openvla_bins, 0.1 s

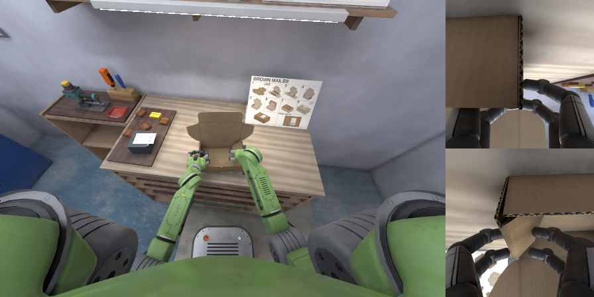R 100 33 834, -3 -2 100, -100 2 -3, 35, tips 18 -25 131, 18 26 131, -18 21 130, -18 -24 130. L -128 33 828, 1 -40 92, -100 -4 -1, 5, tips 19 10 130, 18 -11 127, -18 -4 131, -18 6 132. Base. Head 0 57. Camera 772, 1 -55 -83

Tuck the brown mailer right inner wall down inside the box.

128 127 126 146 127 129 72 128 128 128 128 128 128 128 128 128 128 128 128 128 128 128 128 128 128 0 128 128 128 128 128 128 128 128 128 128 128 128 128 128 128 128 128
